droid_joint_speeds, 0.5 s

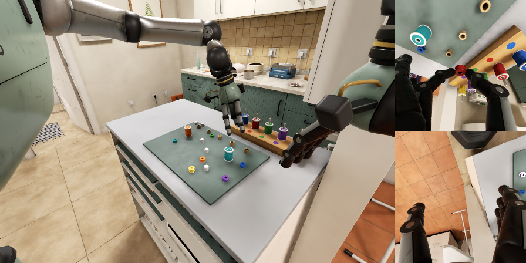R joints 121 40 -119 123 -71 16 80, 446 -190 244, 0 0 -100, 0 100 0, 126, tips 0 -75 145, 23 74 147, 0 74 147, -23 74 147. L joints 78 50 -87 95 -63 -7 -3, 603 221 125, 24 -25 -94, 71 71 -1, 16, tips 0 18 145, 23 -86 141, 0 -16 147, -23 -87 141. Torso joints 865. Base. Camera 211 -253 422, 36 79 -49, 90 -44 -5

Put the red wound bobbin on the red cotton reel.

[0.01, 0.00, 0.00, 0.00, 0.00, 0.01, 0.00, 0.00, 0.000, 0.000, 0.000, 0.000, 0.000, 0.000, 0.000, 0.000, 0.000, 0.000, 0.000, 0.000, 0.20, -0.41, -0.13, -1.05, -0.03, 0.40, -0.51, 0.99, 0.000, 0.000, 0.000, 0.000, -0.004, -0.003, 0.000, 0.000, 0.000, 0.000, -0.001, -0.002, -0.003, 0.000, 0.000, 0.000]
